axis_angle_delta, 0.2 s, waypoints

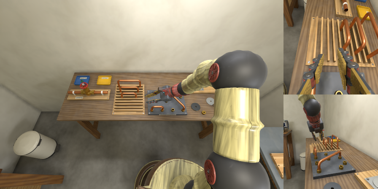R 512 290 997, -2 72 -69, 93 26 24, 32. Camera 45 212 1775, 53 15 -84, 27 -96 0

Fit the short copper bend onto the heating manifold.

position: 1.2 5.2 0.6; rotation: 0.25 0.97 0.00 1.9; gripper: 3.2
